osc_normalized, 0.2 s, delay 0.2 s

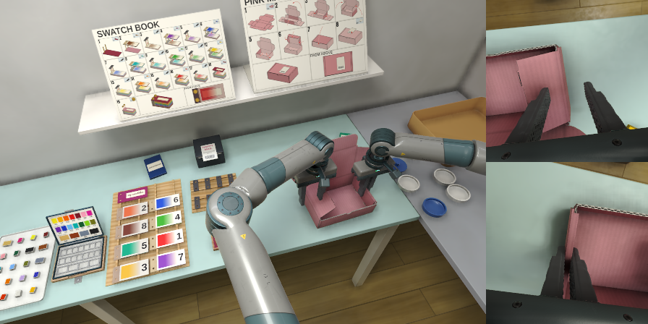R 650 -232 818, 0 0 -100, 0 100 0, 8. L 648 -14 880, 0 -2 -100, 0 100 -2, 56. Base. Camera 118 321 1763, 65 -14 -75, -28 -96 -7

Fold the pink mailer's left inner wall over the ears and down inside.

[0.000, 0.000, 0.000, 0.000, 0.000, 0.000, 1.00, -0.003, 0.008, -0.121, 0.000, 0.000, 0.000, 0.12, 0.000, 0.000, 0.000]
